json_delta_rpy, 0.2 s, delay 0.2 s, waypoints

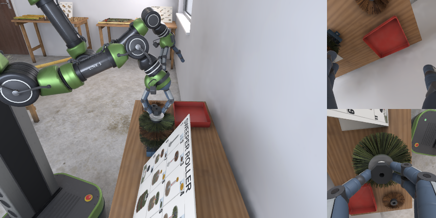R 592 169 212, -1 -1 -100, -97 -26 1, 32, tips 0 -25 145, 12 23 147, -12 24 147. L 557 487 274, 35 -13 -93, 34 94 0, 126, tips 0 85 140, 12 -84 141, -12 -84 141. Base. Camera 802 -397 601, -26 80 -54, 94 33 3

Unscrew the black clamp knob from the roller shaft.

{"right": {"position": {"x": -0.2, "y": -0.6, "z": 0.5}, "rotation": {"roll": 0.6, "pitch": -0.4, "yaw": -10.7}, "grip": 0.30, "thumb": {"thumb_x": 0.0, "thumb_y": -3.7, "thumb_z": 0.2}, "index": {"index_x": 0.0, "index_y": 3.8, "index_z": 0.2}, "middle": {"middle_x": 0.0, "middle_y": 3.9, "middle_z": 0.3}}, "left": {"position": {"x": -0.5, "y": -0.2, "z": 0.2}, "thumb": {"thumb_x": 0.0, "thumb_y": 0.3, "thumb_z": -0.2}, "index": {"index_x": 0.0, "index_y": -0.6, "index_z": -0.1}, "middle": {"middle_x": 0.0, "middle_y": -0.6, "middle_z": -0.1}}, "base": {"forward": 0.2, "left": -0.1, "turn_left": 0.0}}
